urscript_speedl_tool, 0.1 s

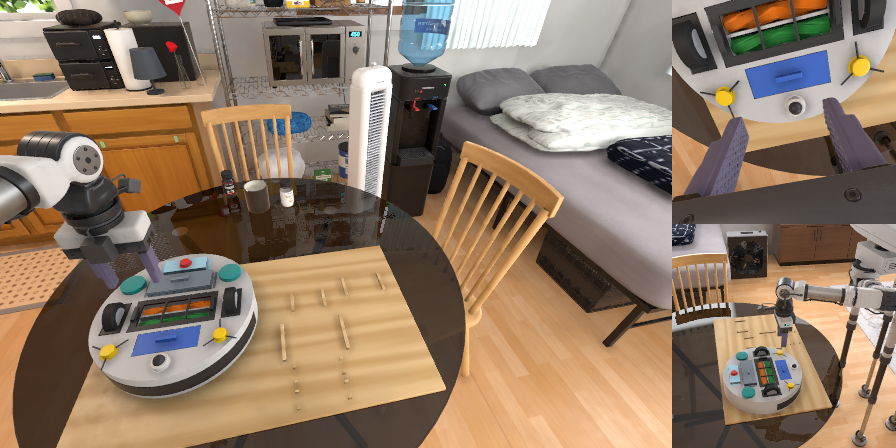R -348 401 368, 0 100 1, 98 0 18, 60. Base. Camera 655, 0 61 79, 100 0 0

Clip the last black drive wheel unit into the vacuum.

halt
